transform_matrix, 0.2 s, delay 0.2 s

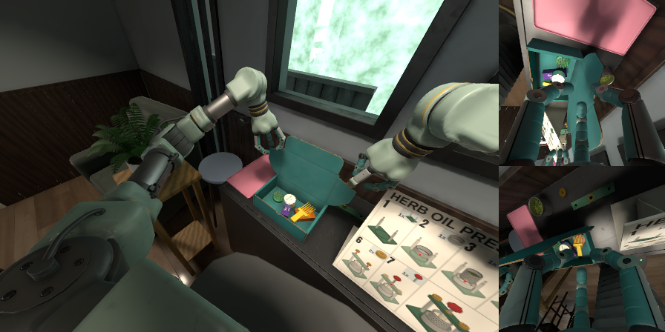R 511 -86 269, 22 18 -96, -89 -37 -27, 30, tips 0 -23 147, 20 11 146, -20 11 146. L 591 198 235, 16 -31 -94, 87 50 -1, 30, tips 0 23 147, 20 -12 147, -20 -12 146. Base. Head 27 42. Camera 100 40 607, 65 34 -68, 46 -89 0
right matrix: 0.402 -0.890 0.216 0.511 -0.912 -0.368 0.182 -0.086 -0.083 -0.270 -0.959 0.269; gripper: 0.030; thumb: 0.000 -0.023 0.147; index: 0.020 0.011 0.146; middle: -0.020 0.011 0.146
left matrix: -0.469 0.868 0.164 0.591 0.812 0.497 -0.305 0.198 -0.347 -0.010 -0.938 0.235; gripper: 0.030; thumb: 0.000 0.023 0.147; index: 0.020 -0.012 0.147; middle: -0.020 -0.012 0.146
base: 0.000 0.000 0.000
head: 0.478 0.739

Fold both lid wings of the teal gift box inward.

right matrix: 0.619 -0.782 0.065 0.551 -0.783 -0.609 0.128 -0.091 -0.060 -0.130 -0.990 0.249; thumb: 0.000 -0.023 0.146; index: 0.020 0.012 0.146
left matrix: -0.795 0.606 -0.020 0.636 0.560 0.720 -0.410 0.207 -0.234 -0.337 -0.912 0.232; index: 0.020 -0.011 0.147
